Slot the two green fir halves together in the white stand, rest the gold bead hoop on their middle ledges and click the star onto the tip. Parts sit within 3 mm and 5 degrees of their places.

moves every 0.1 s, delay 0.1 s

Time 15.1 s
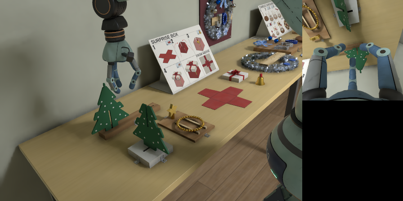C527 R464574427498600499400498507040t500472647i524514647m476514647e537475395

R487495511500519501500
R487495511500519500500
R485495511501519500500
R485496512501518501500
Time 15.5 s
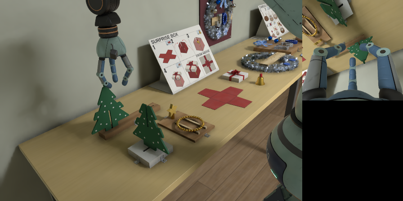C527 R459572431498600500405498531040t500472647i524514647m476514647e535477397

R485496512501518501500
R484496513501519501500
R483497513501519501500
R483498514500518501500
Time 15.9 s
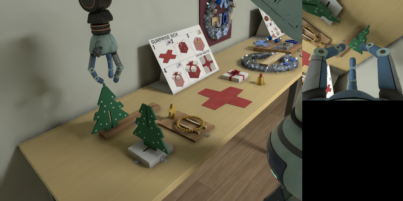C527 R453570437497600502417496556040t500472647i524514647m476514647e530482400

R483499514500516501500
R484503512500512501500
R488506509501508500500
R494504505
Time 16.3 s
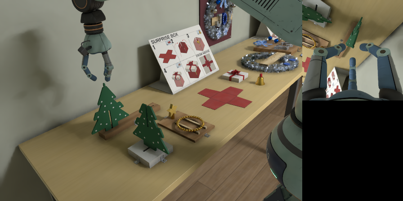C527 R446571443497600503432496573040t500472647i524514647m476514647e524491404

R498502501
hold
hold
R502506500500500501500t500506500i496497500m504497500
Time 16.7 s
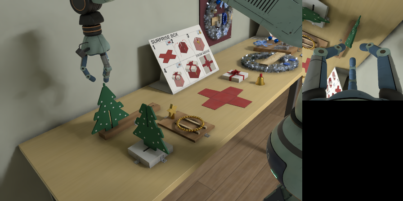C527 R445571444497600503432496574040t500472647i524514647m476514647e524492404

R503513501
R502516501t500506500i495497500m504498500
R500517501t500506500i495497500m505498500
R499516500t500506500i495497500m504498500
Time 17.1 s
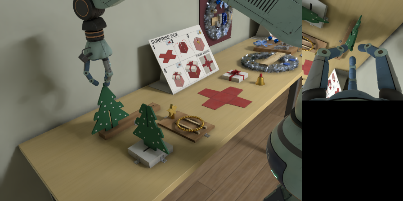C527 R446577444496600503433495574029t500479647i520511647m480512647e524492405

R500514500t500506500i495497500m504497500
R500508500t500506500i495497500m504497500
Rt500506500i495497500m504497500
Rt500506500i495497500m505498500
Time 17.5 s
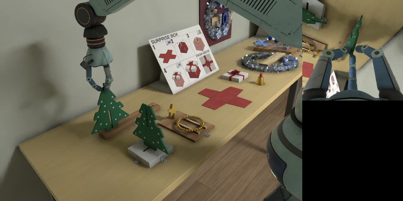C527 R446581444496600503433495574014t500487647i513508647m485508647e523494405

Rt500501500i499500500m505498500
Rt500503499i498498499m502499500
Rt500509495i490493494m508494495
Rt500515492i482489489m515490490
